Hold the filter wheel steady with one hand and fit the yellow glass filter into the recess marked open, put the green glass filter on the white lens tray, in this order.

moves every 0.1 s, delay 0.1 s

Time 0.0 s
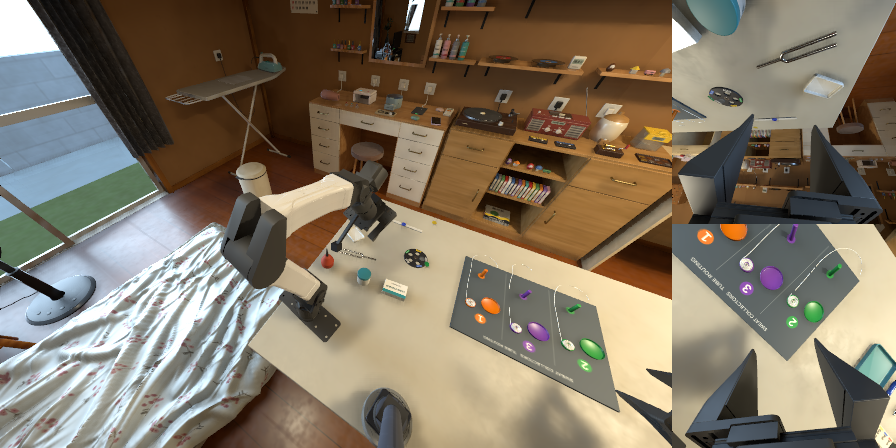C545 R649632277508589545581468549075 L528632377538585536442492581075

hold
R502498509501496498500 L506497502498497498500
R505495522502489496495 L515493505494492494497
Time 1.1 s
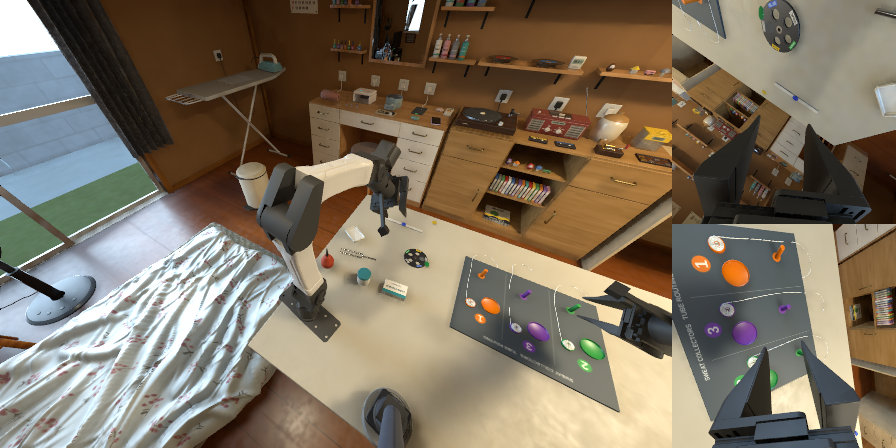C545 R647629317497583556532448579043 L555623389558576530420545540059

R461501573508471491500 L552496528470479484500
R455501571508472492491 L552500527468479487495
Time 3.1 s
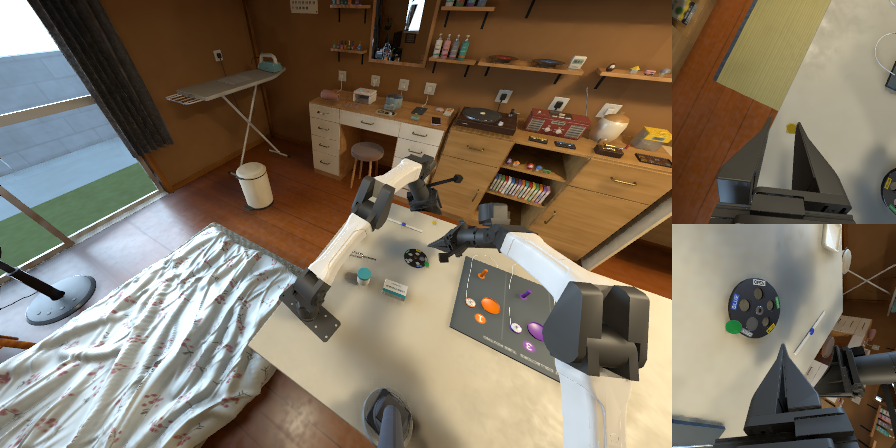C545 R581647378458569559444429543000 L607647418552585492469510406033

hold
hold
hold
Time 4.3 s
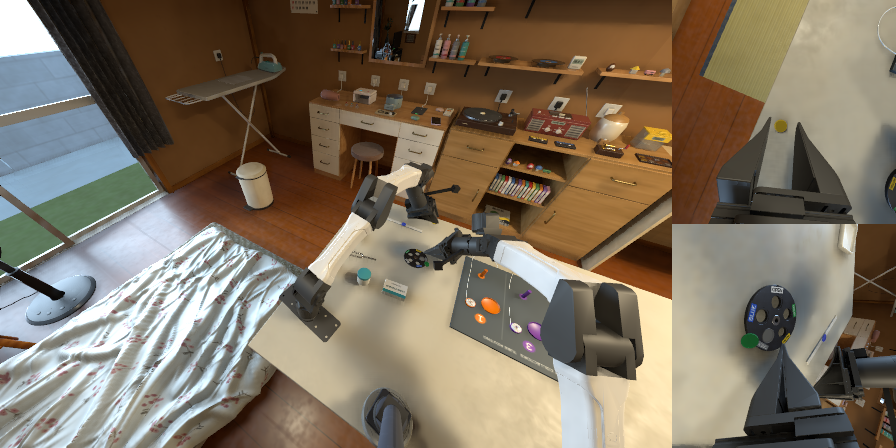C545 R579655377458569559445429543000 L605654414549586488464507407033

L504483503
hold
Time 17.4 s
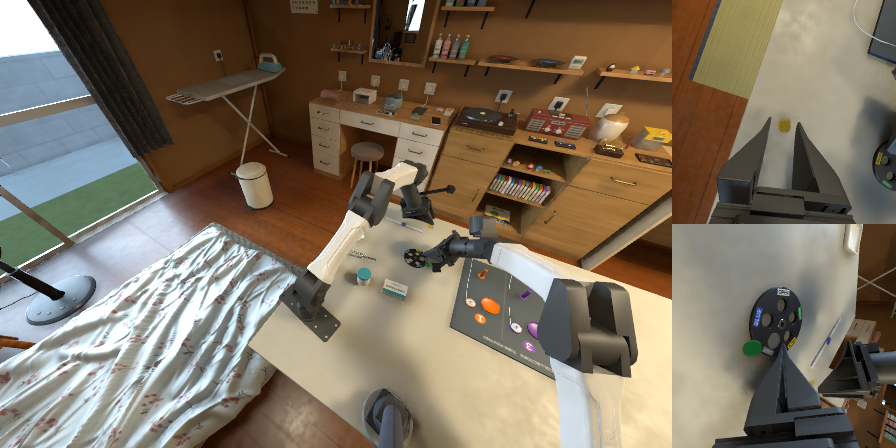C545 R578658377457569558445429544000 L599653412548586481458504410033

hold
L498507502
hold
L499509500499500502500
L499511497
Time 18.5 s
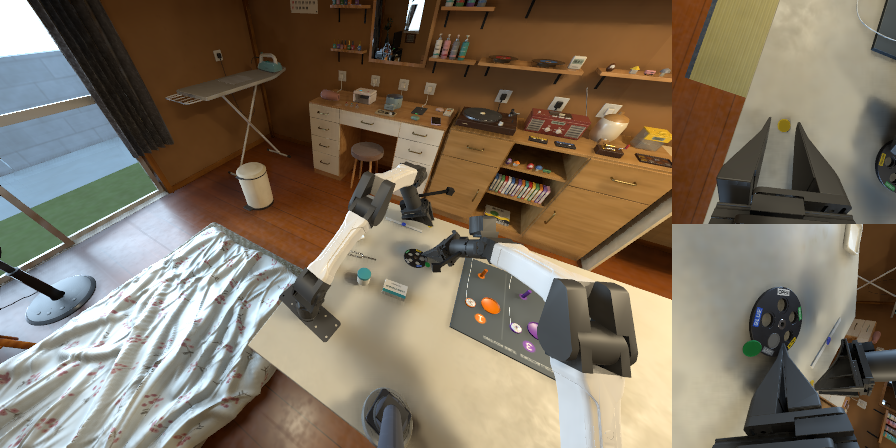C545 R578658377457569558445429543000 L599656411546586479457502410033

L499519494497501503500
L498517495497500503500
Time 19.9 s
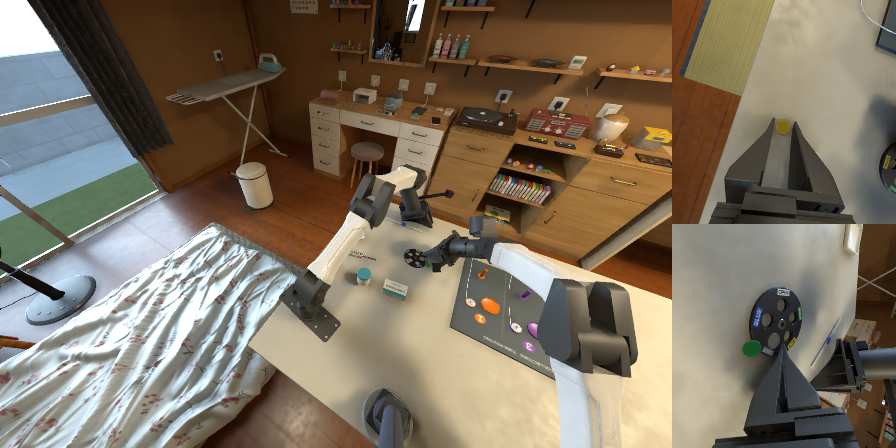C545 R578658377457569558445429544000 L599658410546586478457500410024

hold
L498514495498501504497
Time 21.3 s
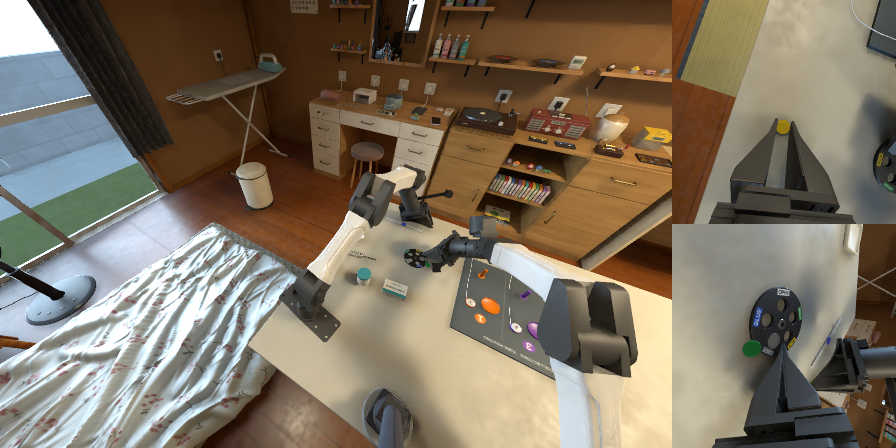C545 R578658377457569558445429543000 L597654407549584475455499411017

L472462458500505489500
L465476452501505493500
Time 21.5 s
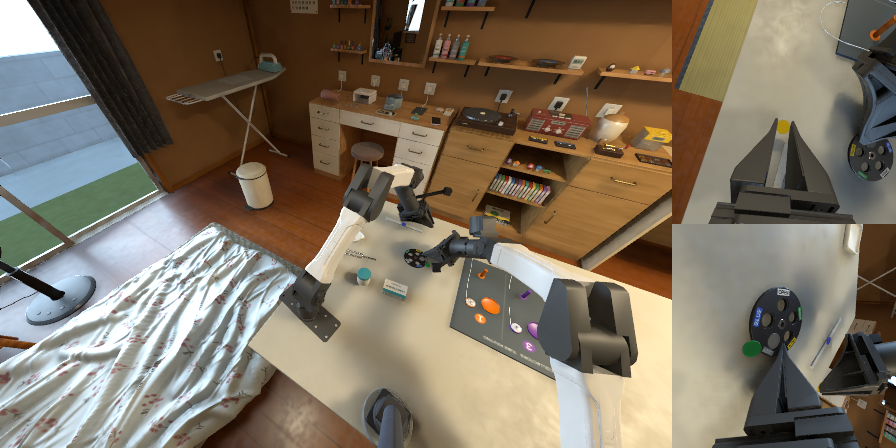C545 R578658377457569558445429543000 L595649402553581474453502412017

L461490451501504498500
L458502449501503503500
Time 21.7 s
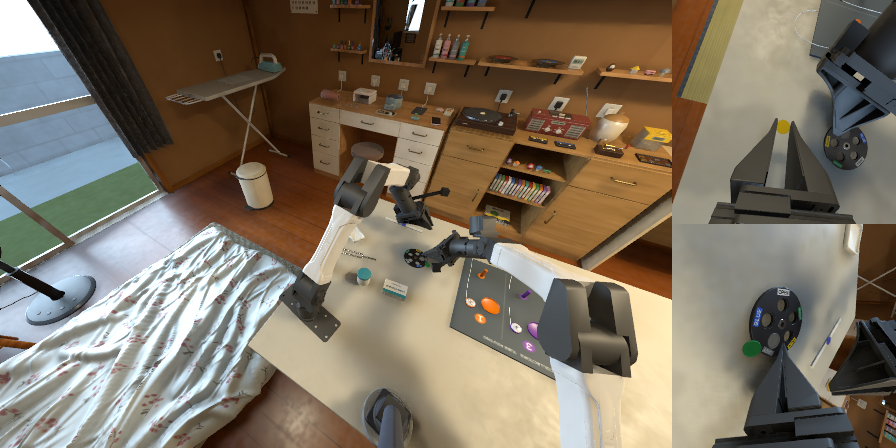C545 R578658377457569558445429543000 L588645392555579473450505413017

L458509449502502507500
L461513453504502509500
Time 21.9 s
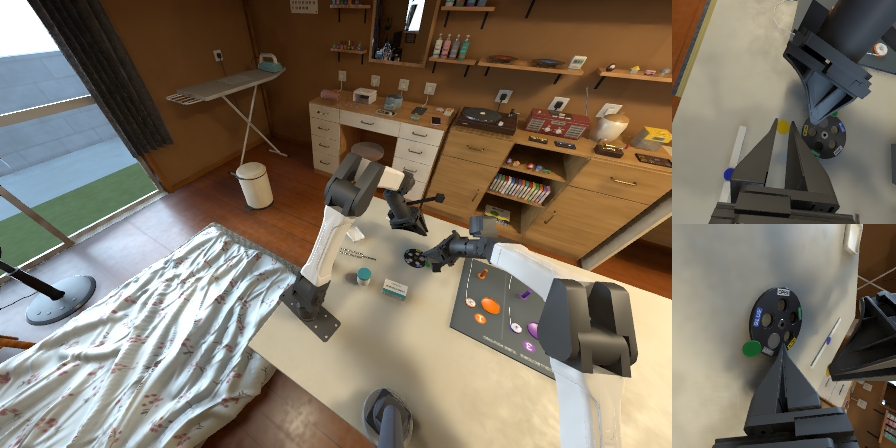C545 R578658377457569558445429543000 L580646384552581472450502414017

L467515458506503508500
L473515466505503506500
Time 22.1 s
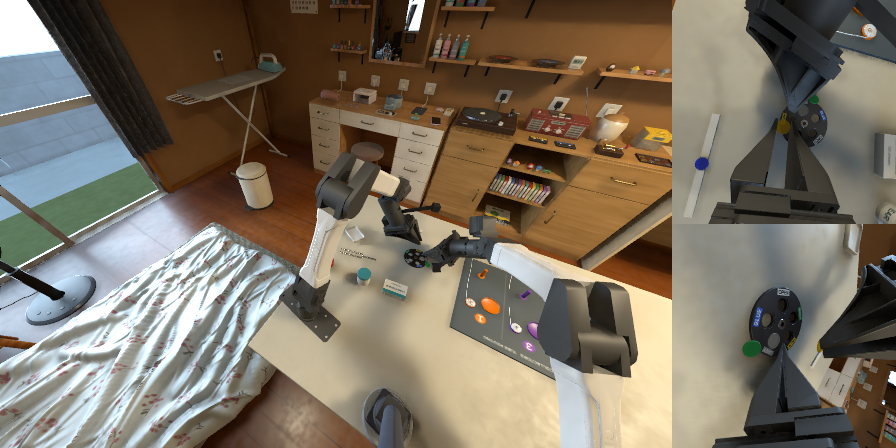C545 R578658377457569558445429543000 L575649376547584474448502414017

L479513474504502504500
L486509483
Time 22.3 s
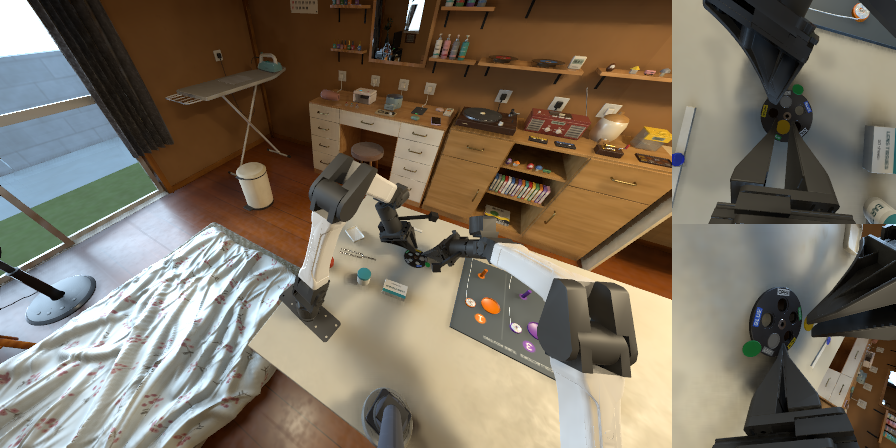C545 R578658377457569558445429543000 L571651372545586474447502415017

L492505490502501501500
hold
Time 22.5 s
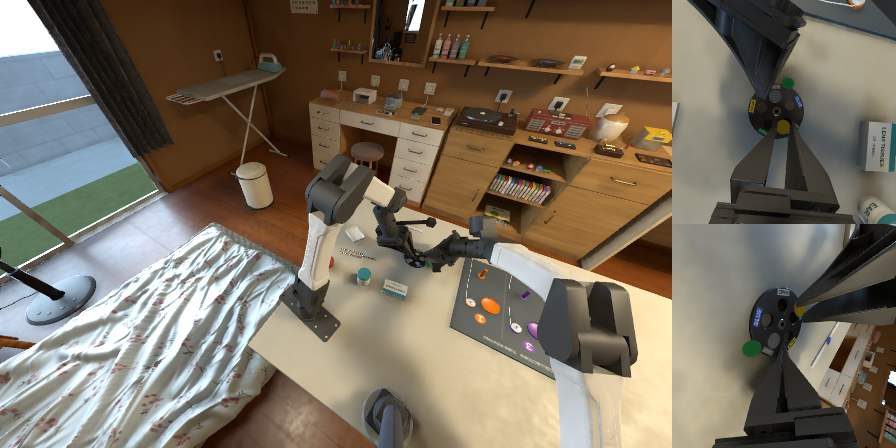C545 R578658377457569558445429543000 L569653369543587475447502415017

L499499497
hold
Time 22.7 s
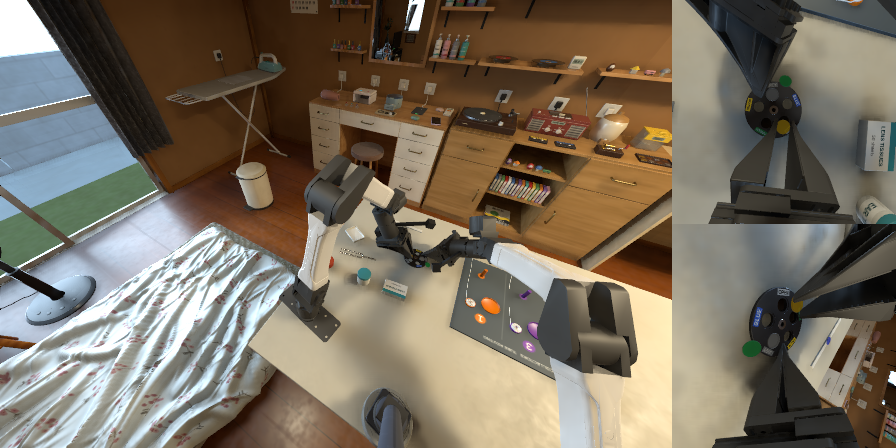C545 R578658377457569558445429543000 L569653369543587475447502415017

hold
hold
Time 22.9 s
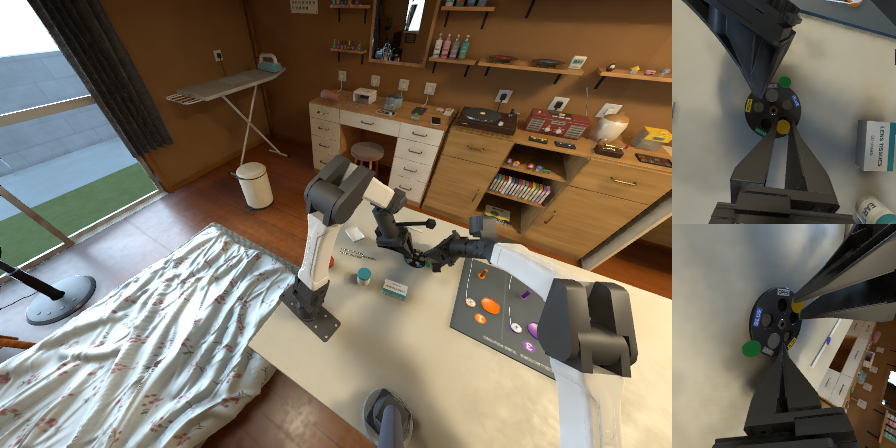C545 R578658377457569558445429543000 L569653369543587475447502416017

L501502498
L501504497500499501500
L502506497500498501500
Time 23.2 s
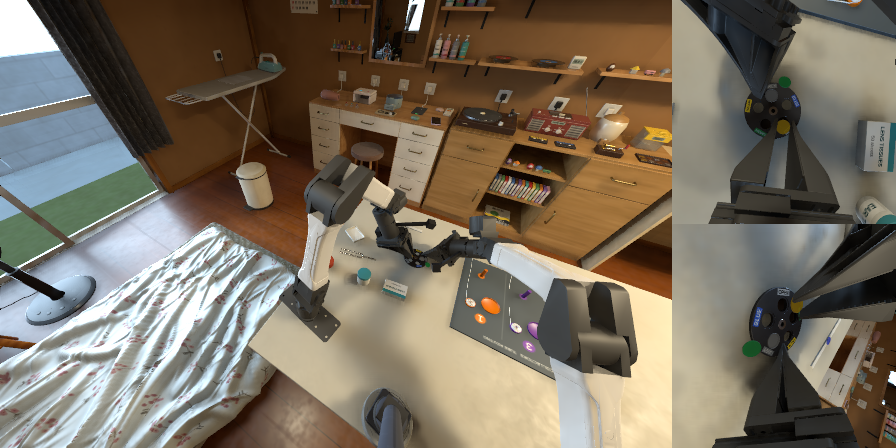C545 R578658377457569558445429543000 L569653369543587475446502416017

L502507497499497501500
L502508497
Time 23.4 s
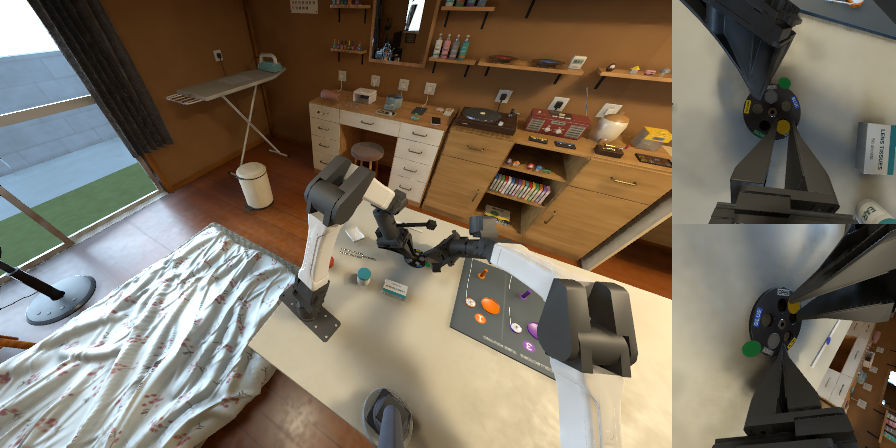C545 R578658377457569558445429543000 L570654368543587475448502415017

L501508498499498501500
L501508498
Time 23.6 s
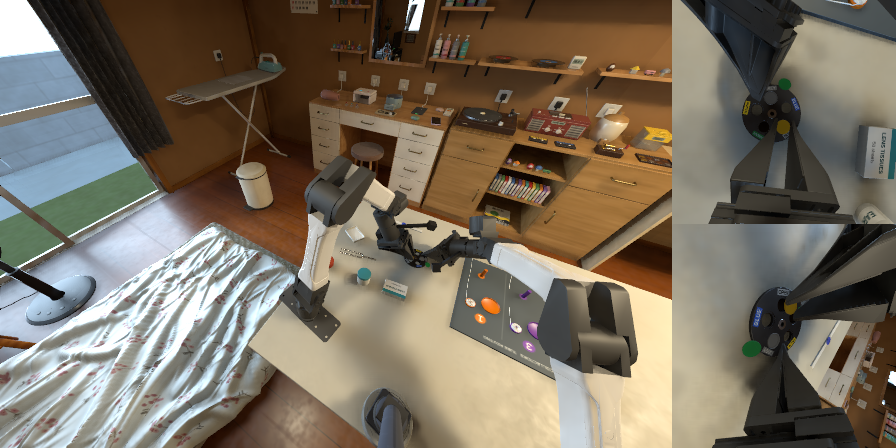C545 R578658377457569558445429543000 L570655368544586476449502414017

L500509497
L499510496498500502500
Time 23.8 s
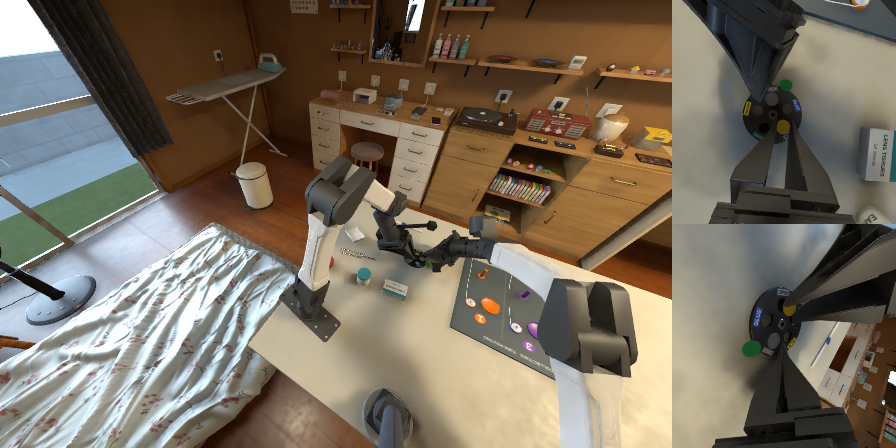C545 R578658377457569558445429543000 L570655368544586476449502414017

L498510497
L498509497498500502500
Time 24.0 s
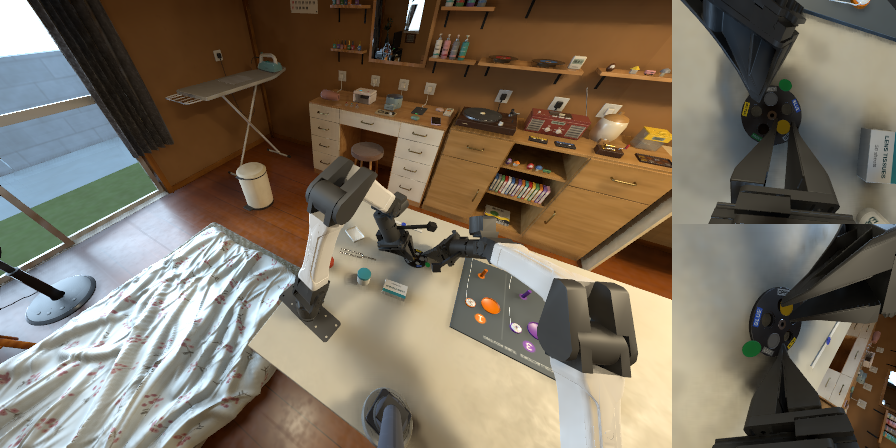C545 R578658377457569558445429543000 L570656368543587475449501414017

hold
hold
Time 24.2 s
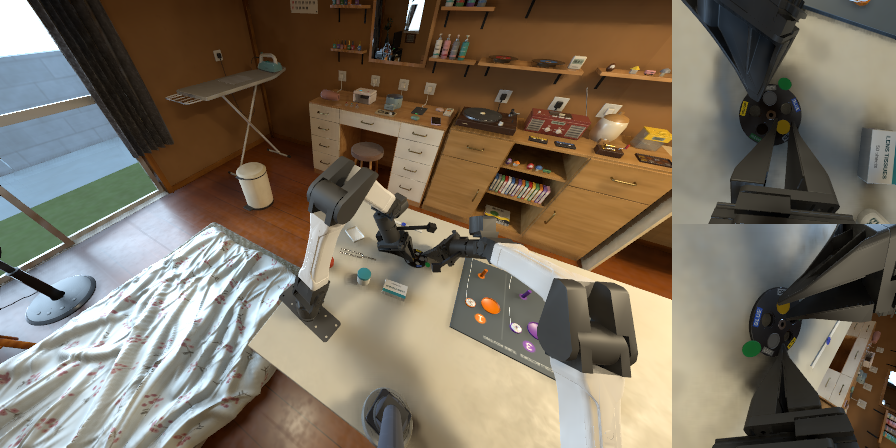C545 R578658377457569558445429543000 L570657368543587475449500414017

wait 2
L499504501499499501500
L499503503
L499502503500499500500
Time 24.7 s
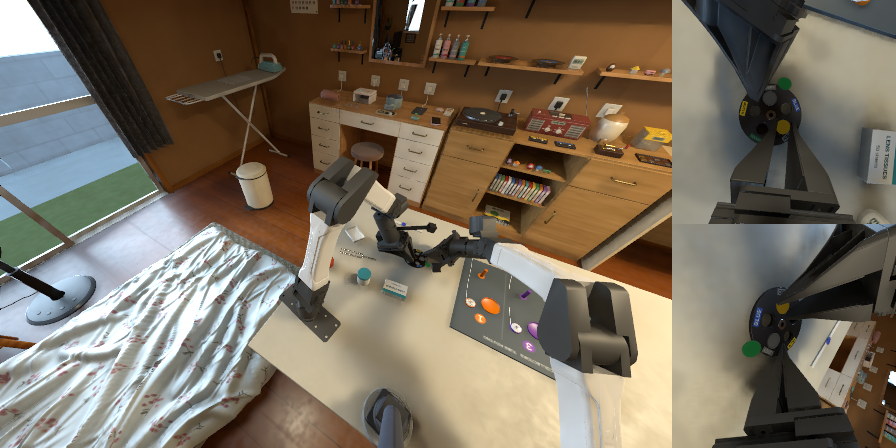C545 R578658377457569558445429543000 L570657368543587475450500414017

L500501503500499500500
hold
L500501503
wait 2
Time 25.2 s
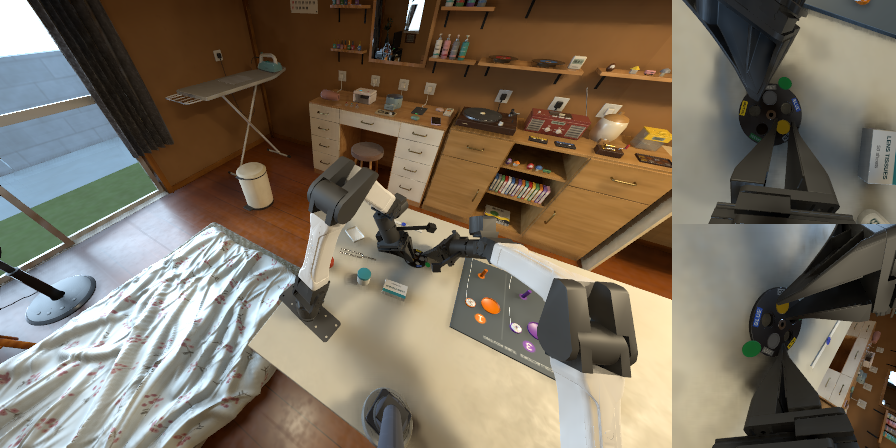C545 R578658377457569558445429543000 L570657368543587475450500413017

hold
L500500503500499500500
L500499504
hold
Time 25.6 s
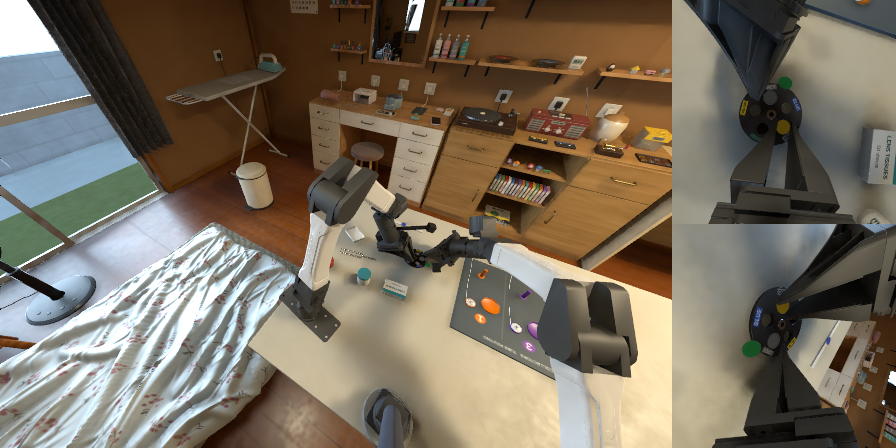C545 R578658377457569558445429543000 L570657369543587475450500413017

L500498504501499499500
hold
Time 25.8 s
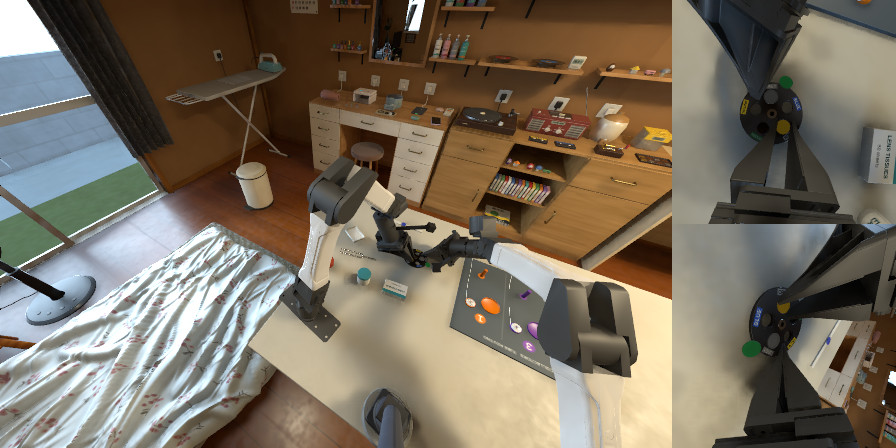C545 R578658377457569558445429543000 L570657369543587475450500413017

L501498503
hold
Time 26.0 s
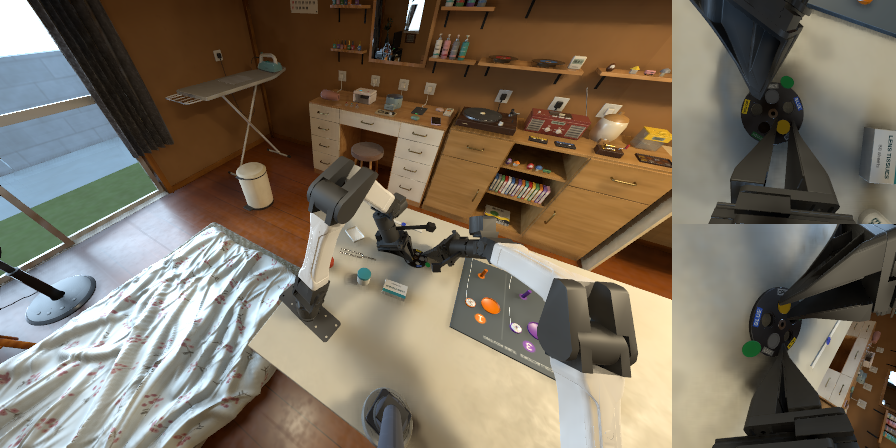C545 R578658377457569558445429543000 L570657369544587475450500413017

L500498502500499500500
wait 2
L501498500500500500500
L501498498
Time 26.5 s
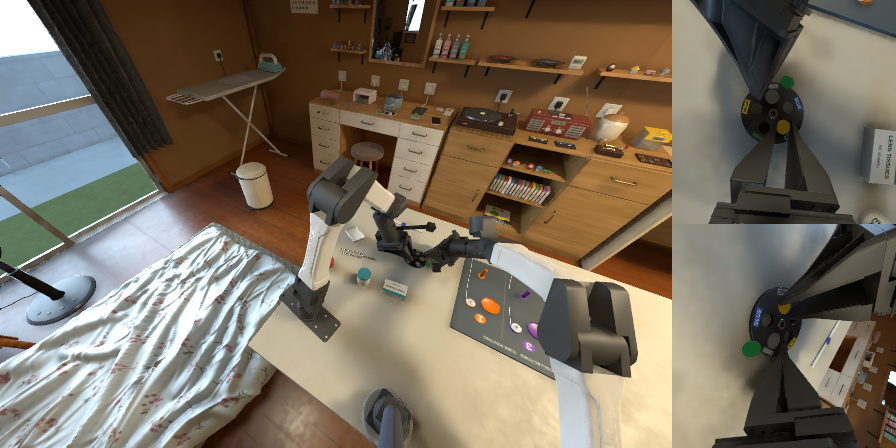C545 R578658377457569558445429543000 L570657369543587475450500413017

L500498497
L500499497499500501500
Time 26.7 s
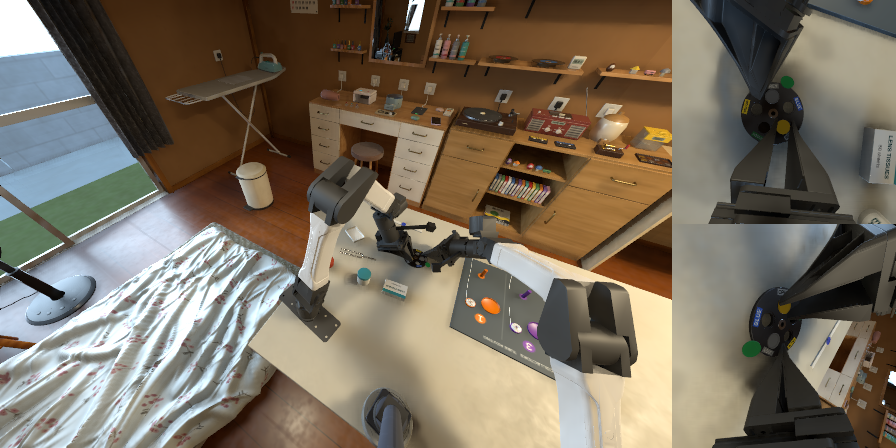C545 R578658377457569558445429543000 L570657369543587475450500413017

hold
hold
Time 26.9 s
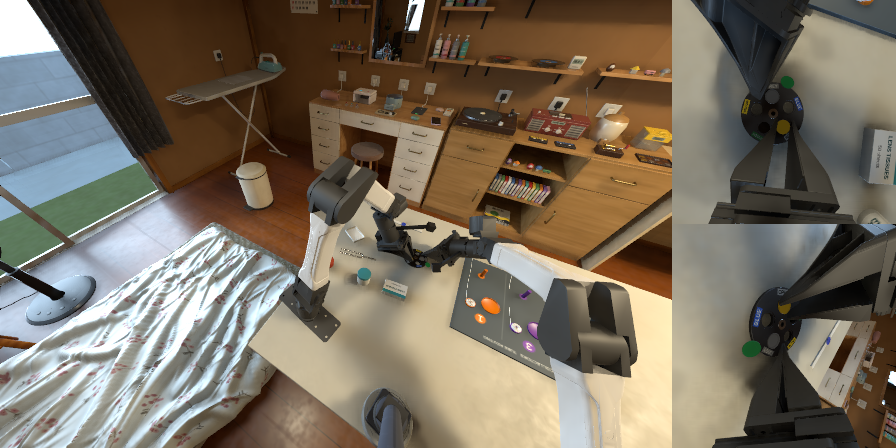C545 R578658377457569558445429543000 L570657368543587475450499413017

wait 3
L501499499500501500504
hold
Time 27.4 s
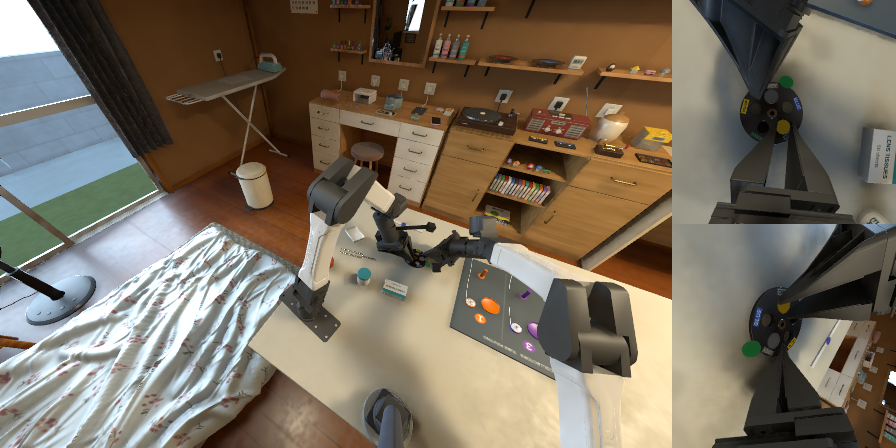C545 R578658377457569558445429543000 L570657368543587475450499413017

hold
hold
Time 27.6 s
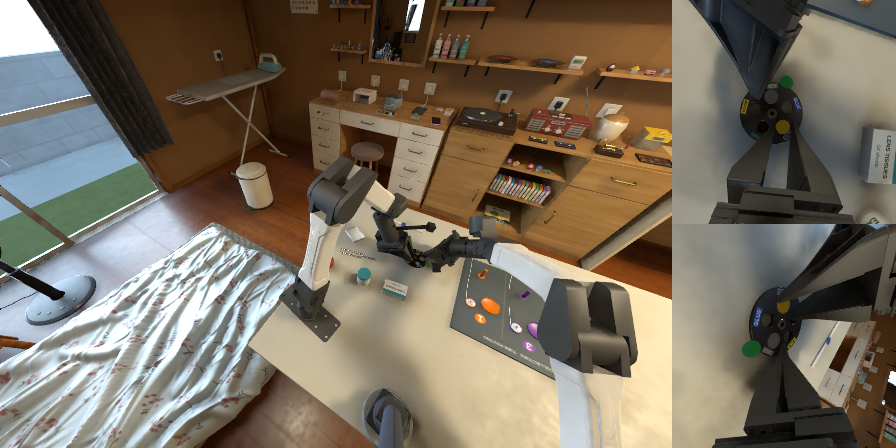C545 R578658377457569558445429543000 L570657368543587475450499413021

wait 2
R507541479487502495500 L503493499501501500500
R507528483489502495500 L505489499501502500500
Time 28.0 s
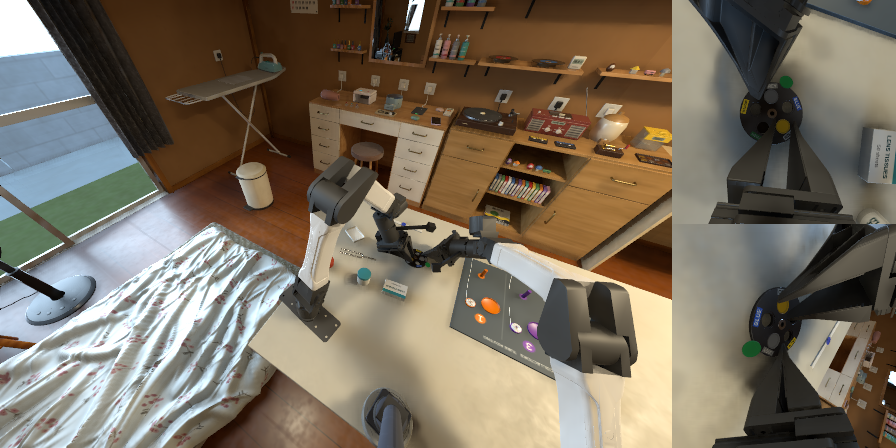C545 R578658377457569559445429543000 L570657368543587474450499413021

R503510487493501496500 L507488499502503500500
R503490489496501497500 L508489500503503500500
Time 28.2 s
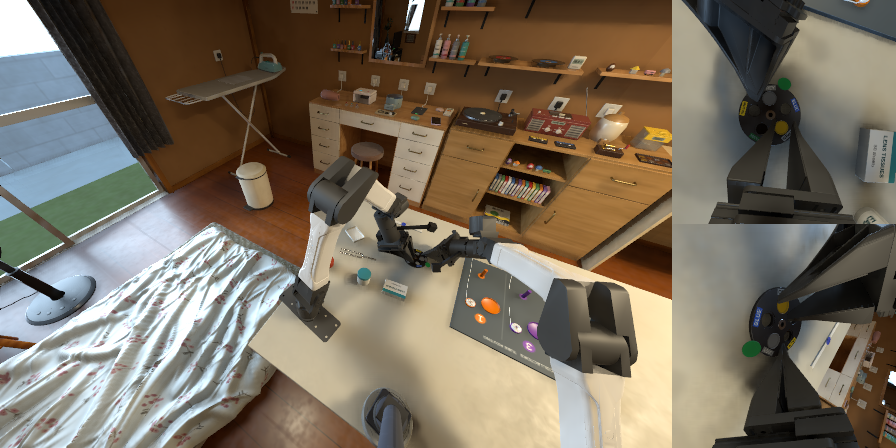C545 R578658377457569559445429543000 L571655367542587474449499414021

R505473483498500499500 L508491500503504500500
R506457475500499500510 L508493499
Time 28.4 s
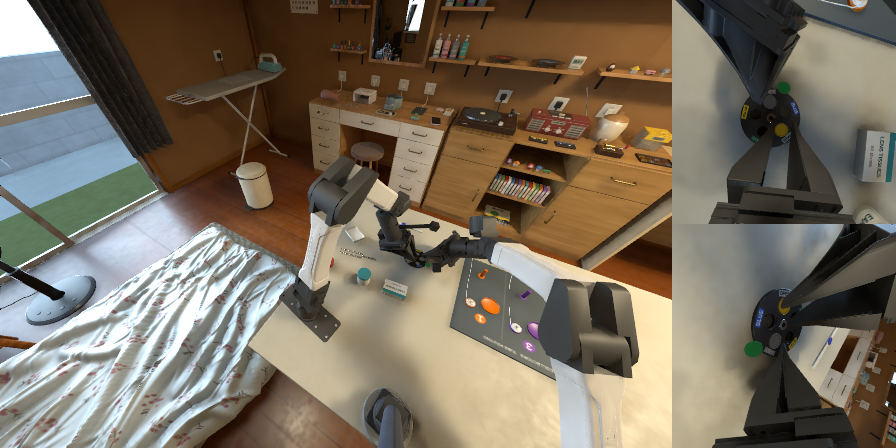C545 R579656374457570557445430546000 L572654367541587474447500415021

R508450465501499501508 L507495499502504500500
R512450458501499503519 L507497498502504501500
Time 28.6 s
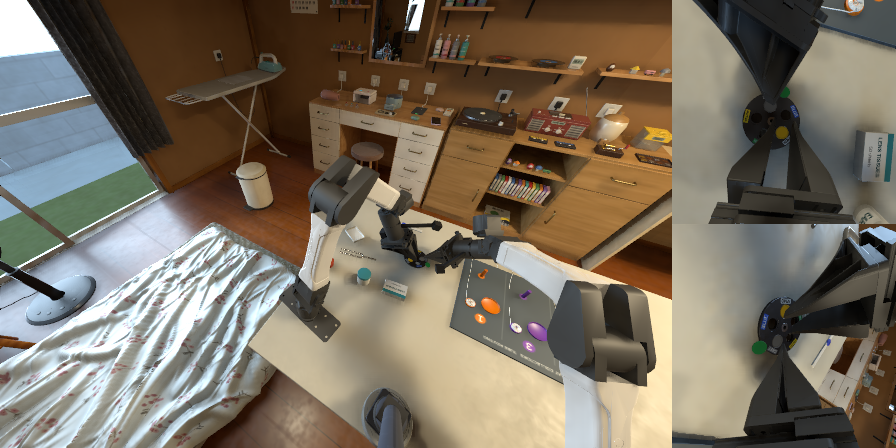C545 R579652371457571556445430546008 L573653367541587474446500416021

R514457450500500503500 L506499498
R513466444498500503522 L506500498501503502500
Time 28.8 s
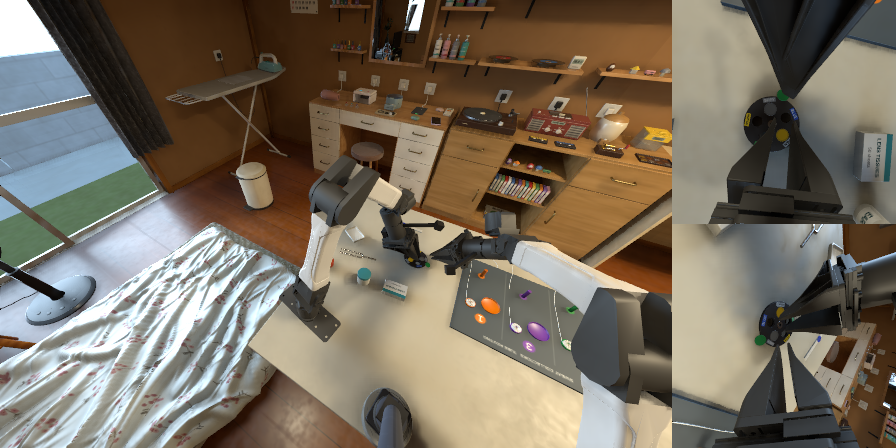C545 R582642362455569557446429545019 L574652367541588474444501417021

R511473440497499503500 L506501498501504502500
R509477440497499502514 L508501498501504502503
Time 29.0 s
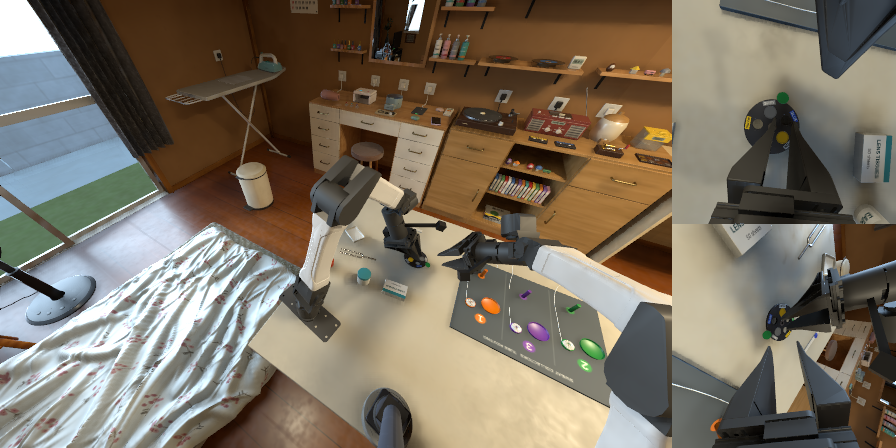C545 R583638355455569556447429545032 L574652366540588474444501417021

R508479444 L513501495502506502500
R506481450499500501514 L519502492503509502504
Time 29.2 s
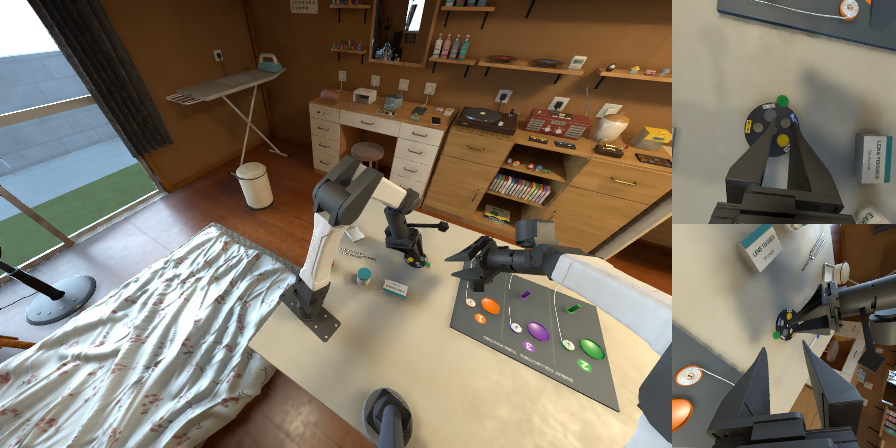C545 R585634343454570555447429547046 L576652366538589473441501419024

R504485460 L520503491504510503500
R503489469 L518504491504509503500
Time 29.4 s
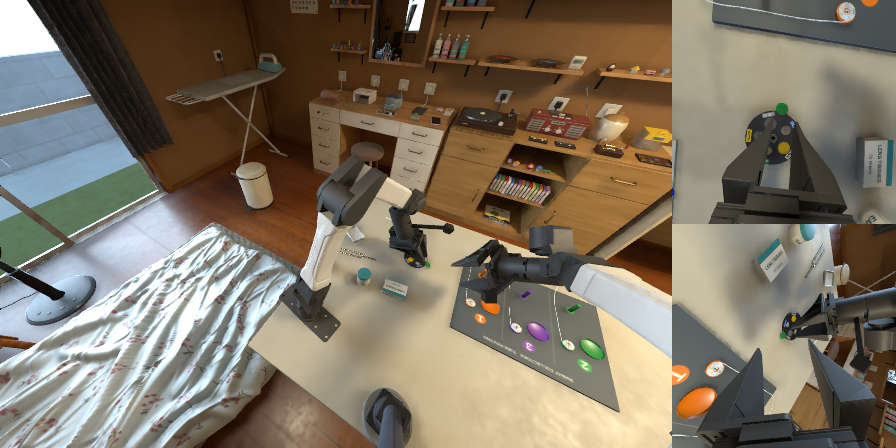C545 R586631337454570555447429547060 L580652364536589473437502423027

R501494479 L512504494503506503500
L508504496502504502500
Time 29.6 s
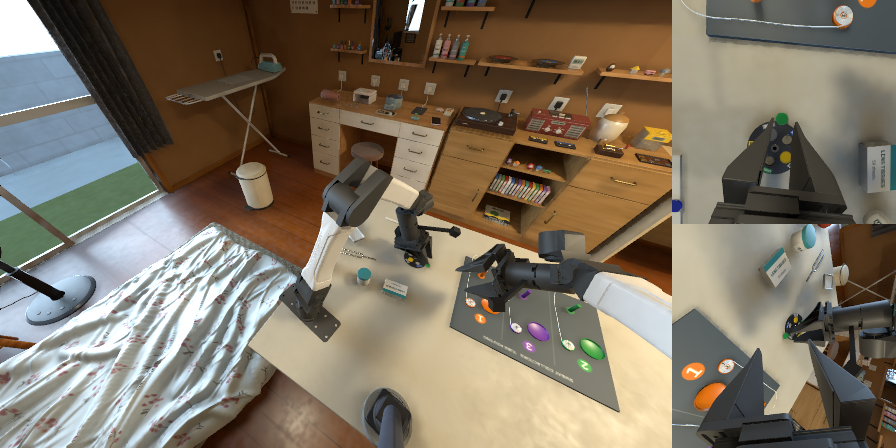C545 R587630334454570555448429547060 L582653363534590473434503425027

R500498493499499501500 L505503498501503501500
L503503499501502501503
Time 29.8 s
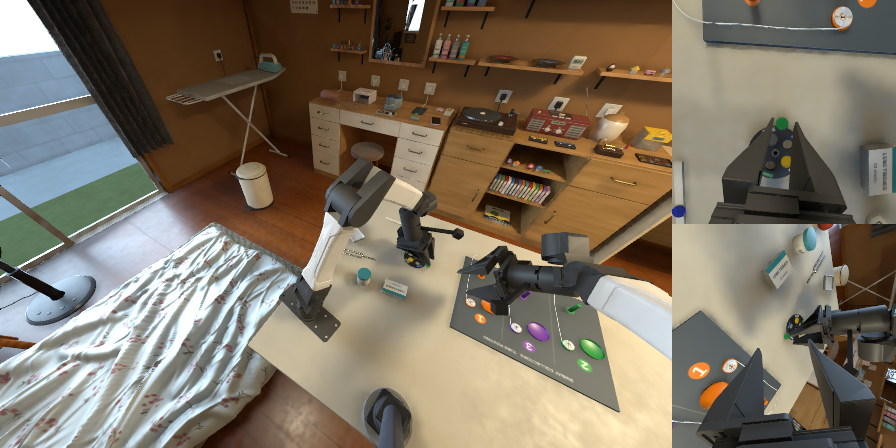C545 R587630333454570555448429547060 L583653362533591474433503426027

hold
hold
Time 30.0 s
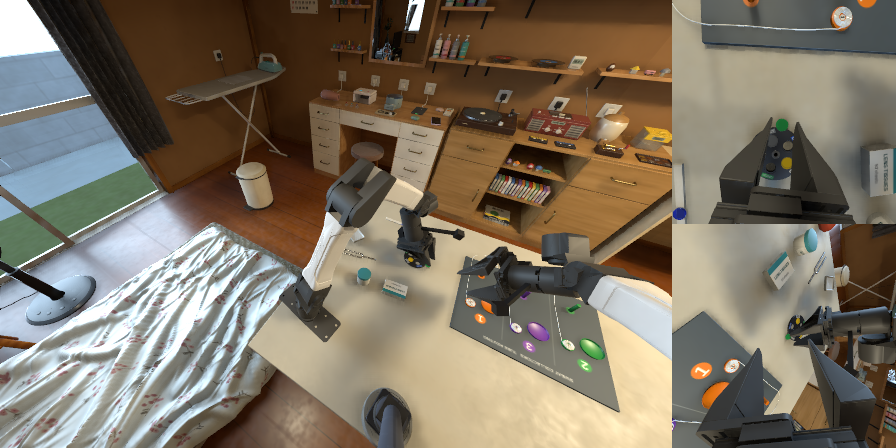C545 R587630332454570554448429547060 L583653362532591474432503426030

hold
L502505500
L502508500
L502511500501501500500
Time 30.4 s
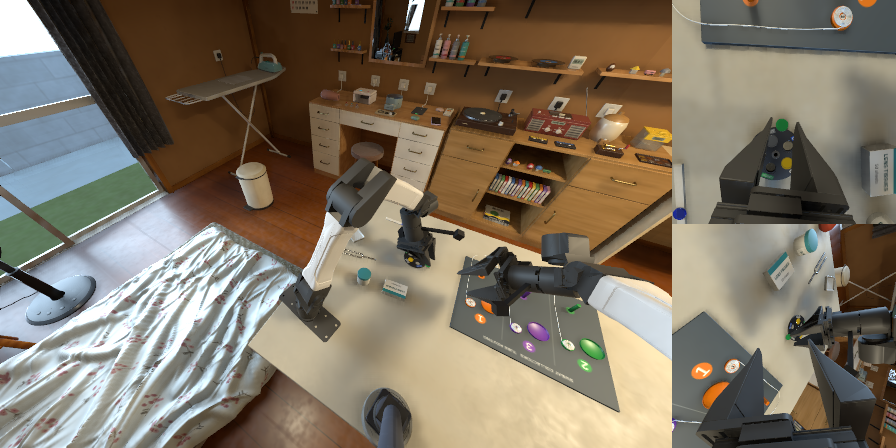C545 R587630332454570554448429547060 L583654362532591473432502427030

L501511500
L500512499
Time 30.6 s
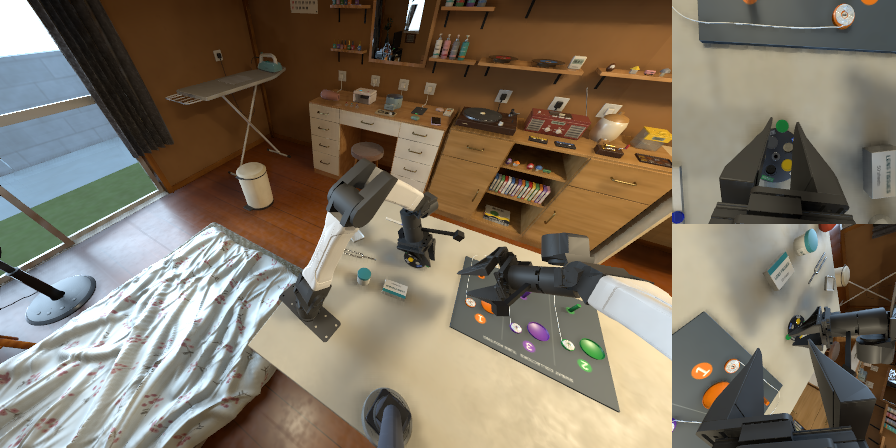C545 R587630332454570554448429547060 L584655363533591474432503427030

L499513497
L498513496
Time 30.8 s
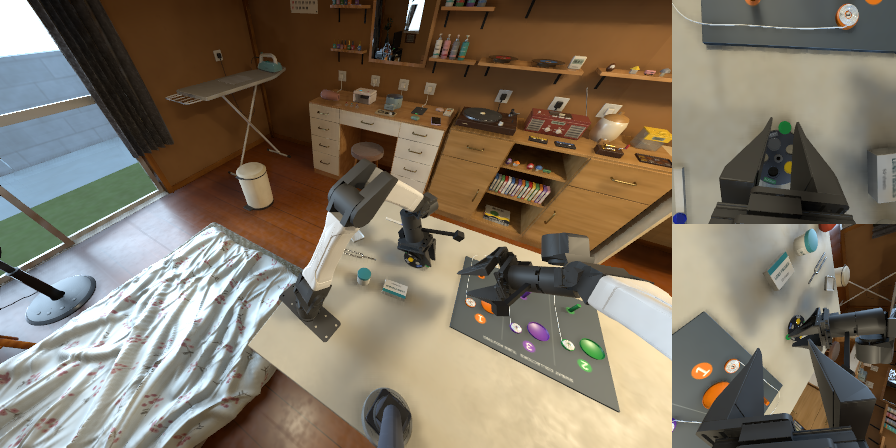C545 R587630332454570554448429547060 L584655363533591474432504427030

L498513496
L497513497499501502500
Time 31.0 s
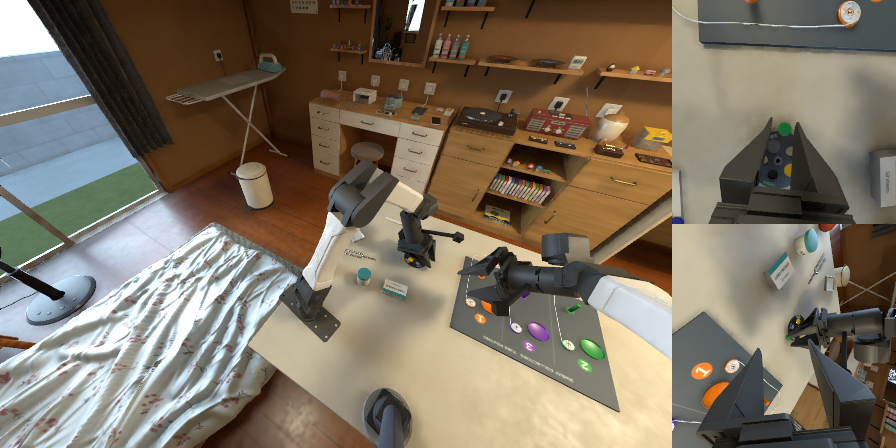C545 R587630332454570554448429547060 L584656362533591474432504427030

L497513497499501503500
hold
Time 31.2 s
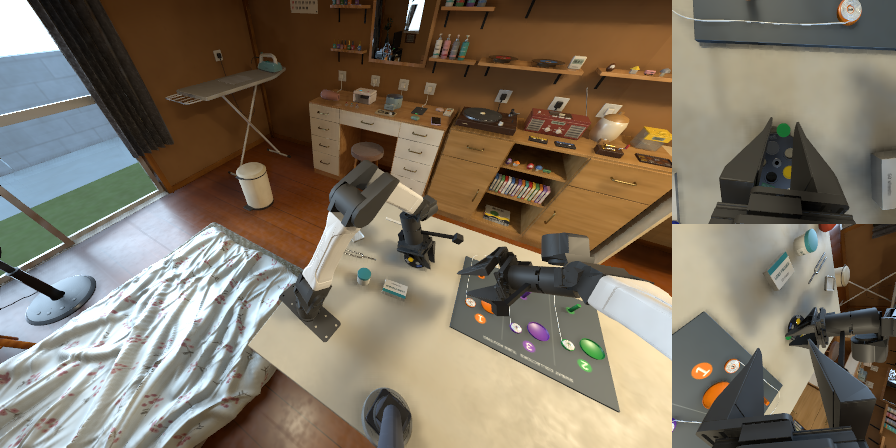C545 R587630332454570554448429547060 L584658362533591474432504427030

hold
hold
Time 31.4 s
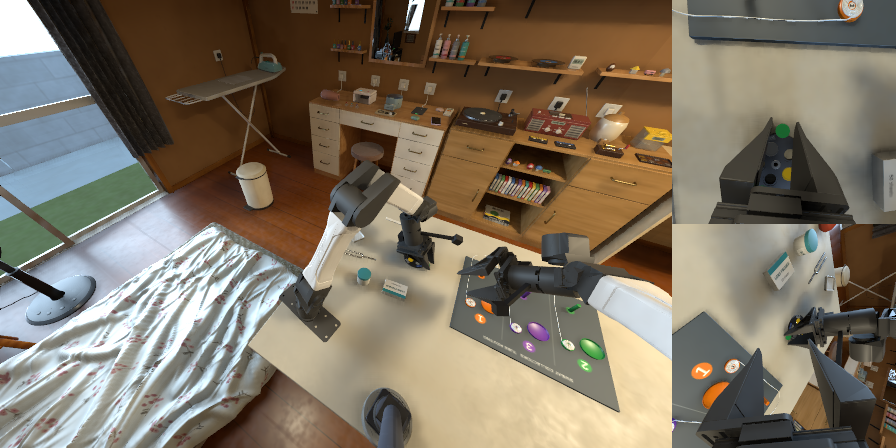C545 R587630332454570554448429547060 L584658362532591474432503427030

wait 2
L498508498500501502497
hold
L498507498500500501497
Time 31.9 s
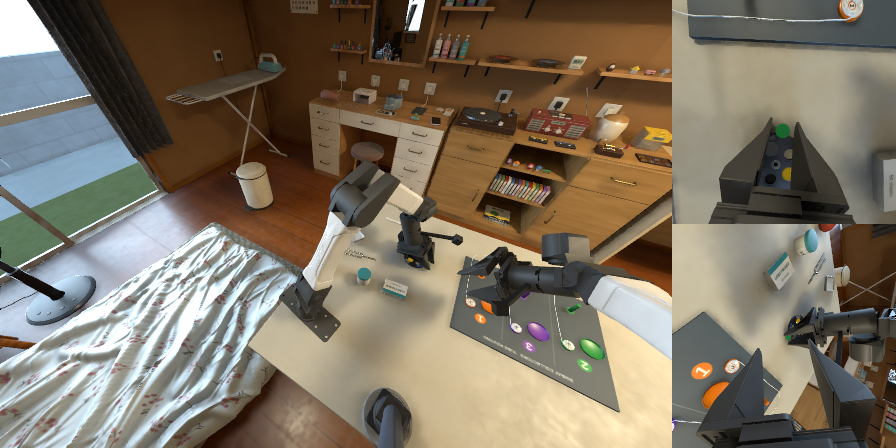C545 R587630332454570554448429547060 L584658362532591473432503427027

hold
L498508498500500502497
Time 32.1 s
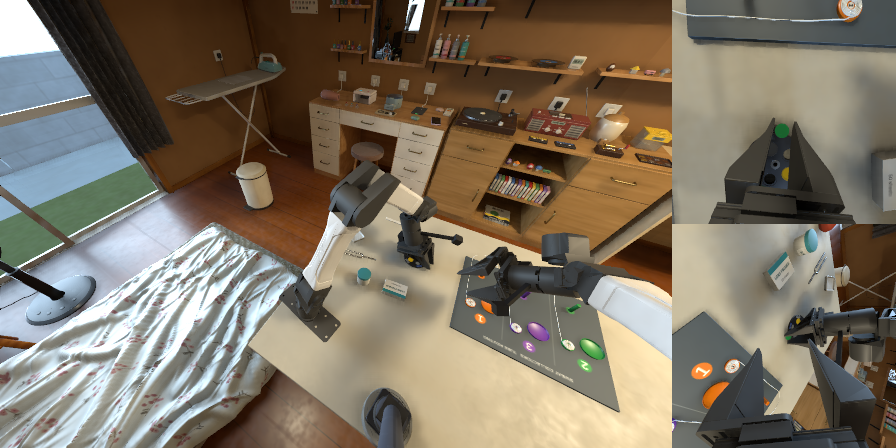C545 R587630332454570554448429547060 L584658362532591473432503427024

hold
L499508499500500501497
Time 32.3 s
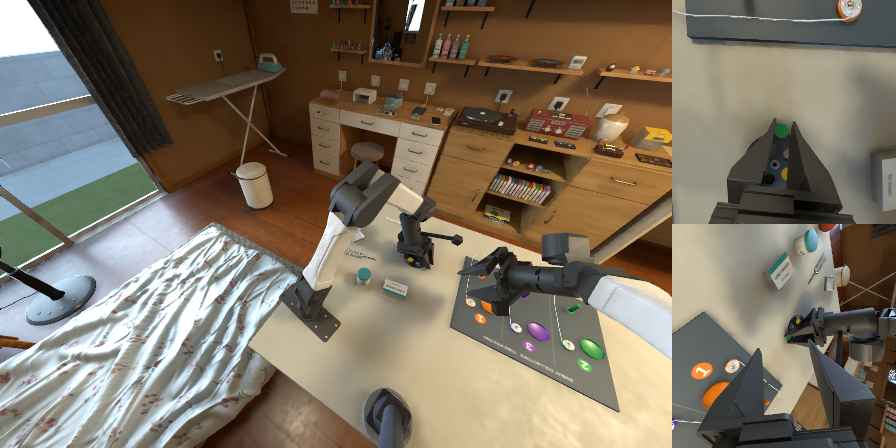C545 R587630332454570554448429547060 L584658362532591473432503427021

hold
L499507499500500501497
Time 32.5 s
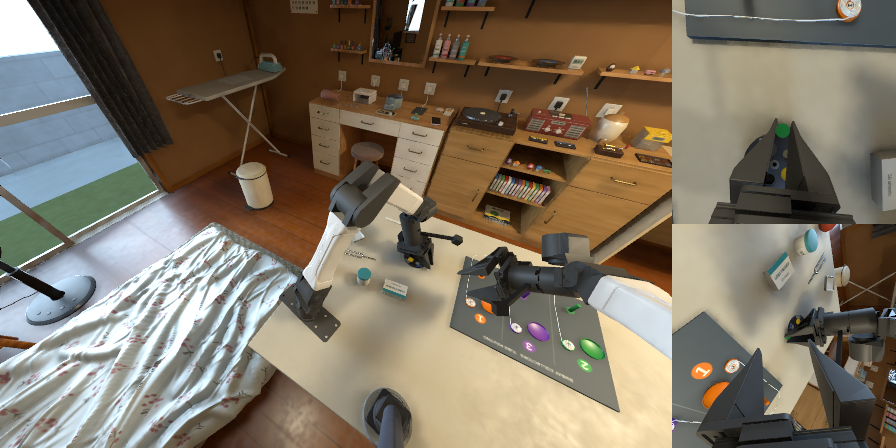C545 R587630332454570554448429547060 L584658362532591473432502427018

hold
hold
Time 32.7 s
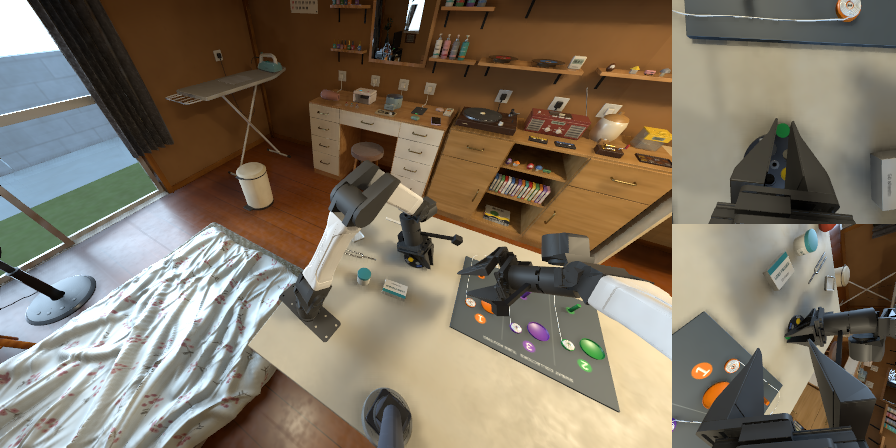C545 R587630332454570554448429547060 L584658362532591473432502427017

hold
L499497502501500500500
L497486505501499499500
L492473512500497497500
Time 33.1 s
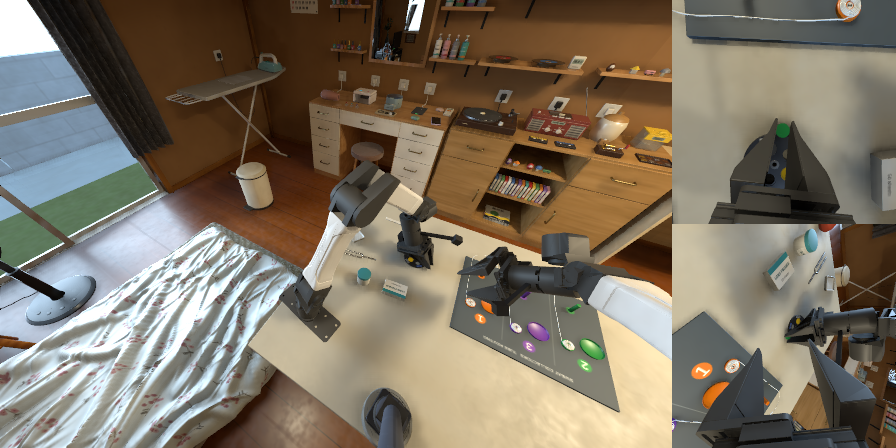C545 R587630332454570554448429547060 L583658362532591473432502427017

L486461522499494493500
L479461534497490489500
